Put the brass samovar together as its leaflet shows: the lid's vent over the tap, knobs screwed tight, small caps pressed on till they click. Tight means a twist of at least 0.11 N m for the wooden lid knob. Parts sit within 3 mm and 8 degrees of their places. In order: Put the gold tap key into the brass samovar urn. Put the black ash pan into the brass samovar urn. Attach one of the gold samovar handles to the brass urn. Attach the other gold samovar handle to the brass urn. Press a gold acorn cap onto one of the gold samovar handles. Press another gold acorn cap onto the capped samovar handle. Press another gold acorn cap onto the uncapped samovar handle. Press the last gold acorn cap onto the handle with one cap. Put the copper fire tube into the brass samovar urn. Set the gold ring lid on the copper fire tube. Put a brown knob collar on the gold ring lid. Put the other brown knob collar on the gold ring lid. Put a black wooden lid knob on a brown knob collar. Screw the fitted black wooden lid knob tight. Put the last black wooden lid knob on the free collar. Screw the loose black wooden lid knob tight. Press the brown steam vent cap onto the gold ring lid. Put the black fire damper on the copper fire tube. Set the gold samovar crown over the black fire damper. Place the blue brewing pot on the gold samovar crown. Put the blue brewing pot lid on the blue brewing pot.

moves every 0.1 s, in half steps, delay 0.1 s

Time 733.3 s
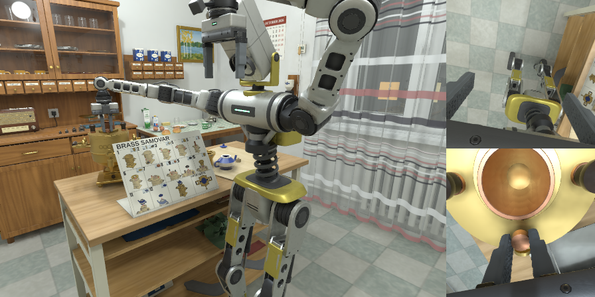C515 R363561556500600500586500551021e432519572 L499500417500600500439500579110e564468396

hold
hold
hold
R500504500
R500508500
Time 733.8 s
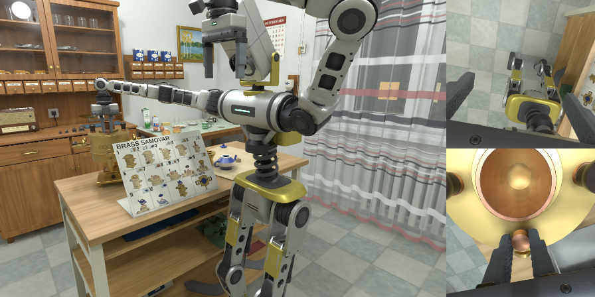C515 R363562556500600500586500551021e432519572 L499500417500600500439500579110e564468396

R500512500
R500514500
R500518500
R500522500
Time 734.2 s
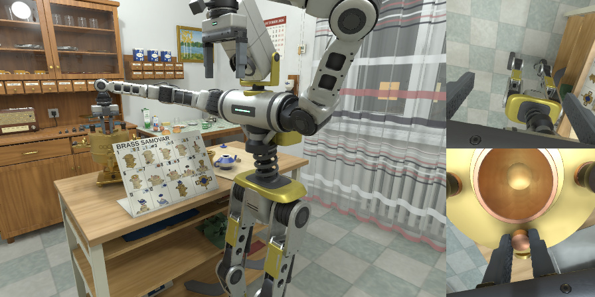C515 R363563556499600500586501551021e433519572 L500500417500600500439500579110e564468396

R499524502
R499524502
hold
R499522502
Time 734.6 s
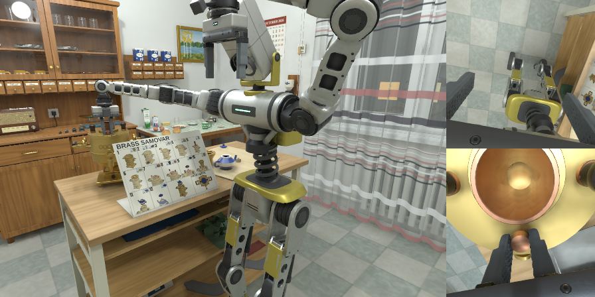C515 R363564556499600500586501551021e433520572 L500500417500600500439500579110e564468396

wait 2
R499514502
R499506502
R499500502
R499498502
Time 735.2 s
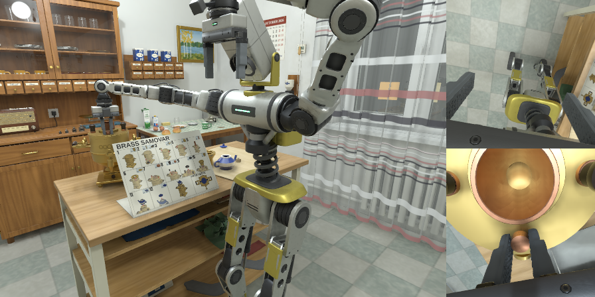C515 R363564556500600500586500551021e433520572 L500500417500600500439500579110e564468396

R499496502
hold
R500496500
hold
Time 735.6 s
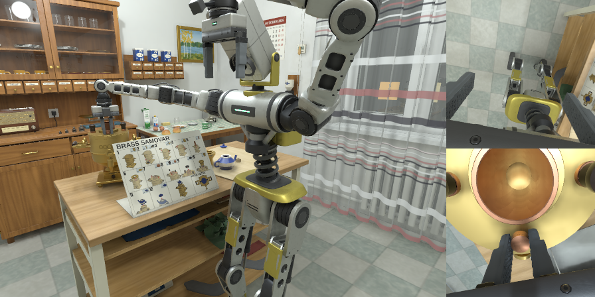C515 R363563556500600500586500551021e433520572 L500500417500600500439500579110e564468396

hold
hold
R499504502
R499506502500500500513
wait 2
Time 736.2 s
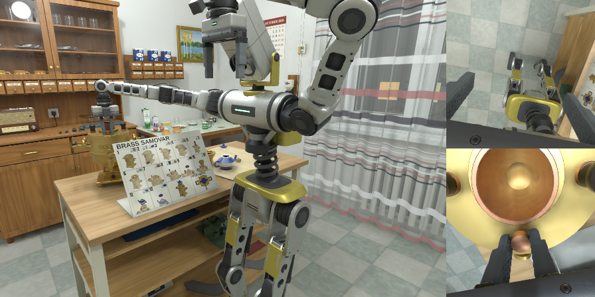C515 R363564557500600500586500551034e433520572 L500500417500600500439500579110e564468396

hold
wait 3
R500488500
R500478500
R501474498
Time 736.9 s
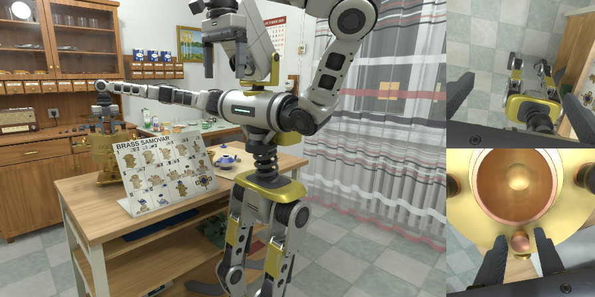C515 R363562557500600500586500551034e433520572 L499500417500600500439500579110e564468396

R501478498500500500466
R496486498
R493494497
hold
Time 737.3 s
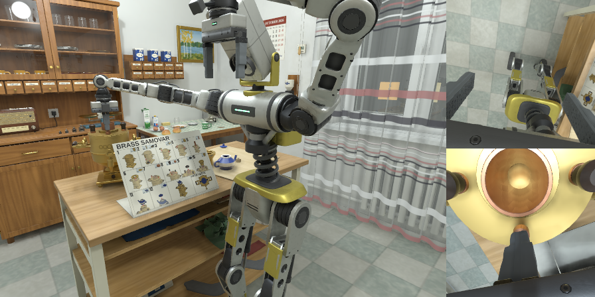C515 R363558556500600500586500551000e432518571 L500500417500600500439500579110e564468396

R498502499
R500508500
R500514500
R500516500
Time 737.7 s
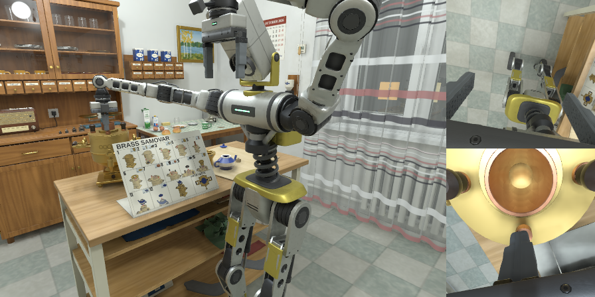C515 R362559556500600500586500551000e431518570 L500500417500600500439500579110e564468396

R500518500
R500524500
R499530502
hold
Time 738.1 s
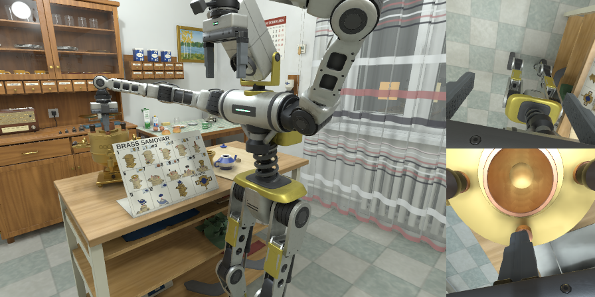C515 R362559556499600500586501551000e432519571 L500500417500600500439500579110e564468396

hold
R499520502
R499510502
R500500500
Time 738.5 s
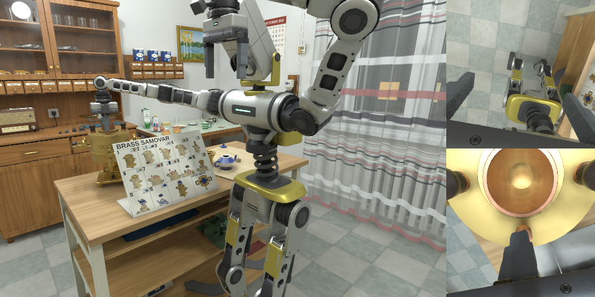C515 R362560556499600500586501551000e432519571 L500500417500600500439500579110e564468396

R500492500500500500534
R504490502
R507494503
R505506504
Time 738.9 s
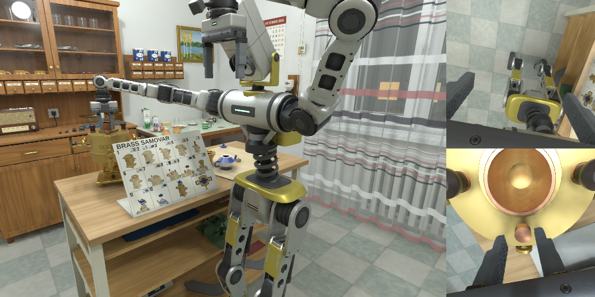C515 R363558556499600500586500551034e432519571 L500500417500600500439500579110e564468396

R501516503
R500518500
R501514498
R500510500
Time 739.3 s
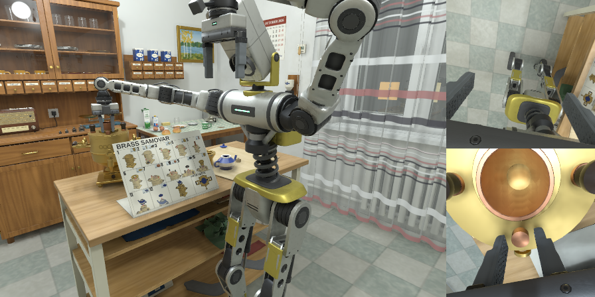C515 R363561557500600500586500551034e433519572 L499500417500600500439500579110e564468396

R500510500
hold
hold
hold
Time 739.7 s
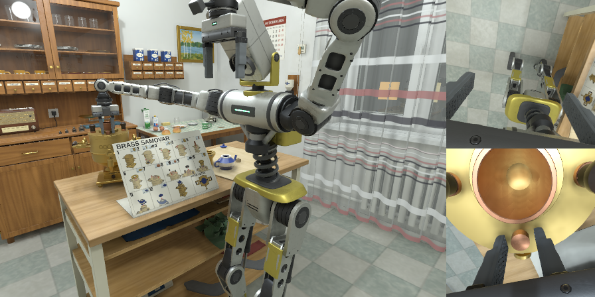C515 R363563556500600500586500551034e433520573 L499500417500600500439500579110e564468396

R500500500500500500466
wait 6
R500498500
hold
R500496500
hold
hold
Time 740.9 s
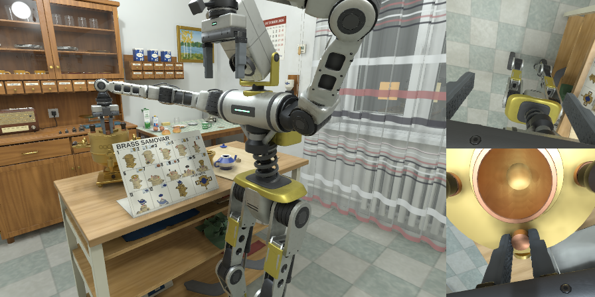C515 R363563556500600500586500551021e433520572 L499500417500600500439500579110e564468396

R500498500
R502500501
hold
R501498498
R502498496
hold
